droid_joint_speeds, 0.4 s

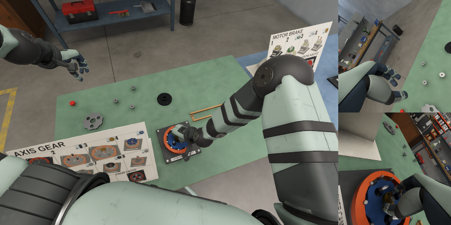R joints 109 -10 20 116 -12 34 -50, 367 28 45, 1 1 -100, 53 85 1, 14, tips 13 21 104, 13 56 105, 5 38 52, -8 36 47. L joints 167 79 42 125 83 4 -39, 419 382 337, 0 0 -100, -99 -17 0, 23, tips 12 -20 105, 20 -60 107, 5 -51 103, -8 -34 55. Torso joints 801. Base. Head 12 60. Camera 119 16 717, 49 10 -87, 21 -98 0

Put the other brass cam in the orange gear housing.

[0.00, 0.00, 0.00, 0.00, 0.00, 0.00, 0.00, 1.00, 0.000, 0.000, 0.000, 0.000, 0.000, 0.000, 0.000, 0.000, 0.000, 0.000, 0.000, 0.000, 0.00, 0.00, 0.00, 0.00, 0.00, 0.00, 0.00, 0.26, 0.002, 0.050, -0.008, -0.010, -0.044, -0.009, 0.002, 0.017, -0.074, 0.000, 0.000, 0.000, 0.000, 0.000, 0.000, 0.000, 0.00, 0.00]
